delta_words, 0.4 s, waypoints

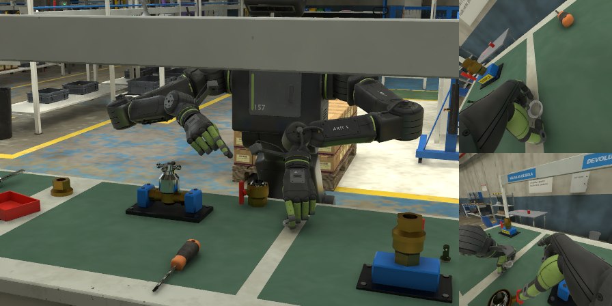R -6 378 1496, 65 70 -28, -8 -29 -95, 72, tips 15 -13 123, 15 106 124, 6 44 74, -10 40 66, -21 39 60. L 148 533 1395, 0 100 1, 4 -1 100, 30, tips 16 -16 107, 16 -78 107, 6 -43 75, -10 -40 66, -22 -39 60. Base. Camera 1410, 0 24 97, 100 0 0

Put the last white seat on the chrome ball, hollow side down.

R right 0 tipaway 0 close 1t500500500i500500500m500500500r500500500l500500500 L right 1 tipleft 1 close 7t500495499i500505500m500500500r500500500l500500500 B499500500
